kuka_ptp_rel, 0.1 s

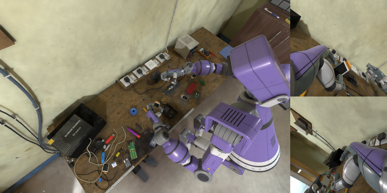R joints 77 32 -63 91 140 -29 -1, 496 92 847, -43 90 -4, 90 43 0, 26, tips 16 18 107, 16 75 108, 6 44 74, -10 41 66. L joints 7 21 28 124 87 -45 24, 429 248 803, 40 -88 -27, -91 -41 0, 17, tips 17 -24 107, 17 -68 108, 6 -45 63, -10 -42 56. Torso joints 297. Camera 265 573 1618, 29 -34 -90, -66 -75 7

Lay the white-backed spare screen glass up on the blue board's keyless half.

R: PTP_REL {A1 -1.31, A2 1.29, A3 2.30, A4 0.39, A5 -0.91, A6 -1.97, A7 0.83}
R: GRIP(25.9)
L: PTP_REL {A1 -1.90, A2 1.41, A3 1.66, A4 0.25, A5 -0.58, A6 -1.18, A7 -1.08}
L: GRIP(2.2)
